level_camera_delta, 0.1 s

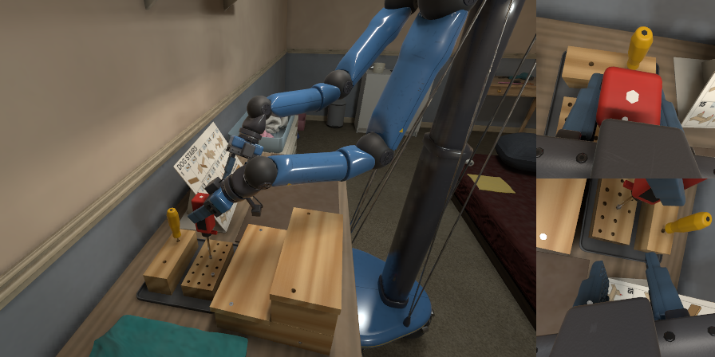R -103 425 691, -35 83 -44, -87 -46 -17, 40. L -184 452 576, -75 64 18, 23 0 97, 46. Base. Camera 681, 0 52 85, 100 0 0

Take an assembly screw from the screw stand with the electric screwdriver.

R499500500 L500502500500500500490 B500500500
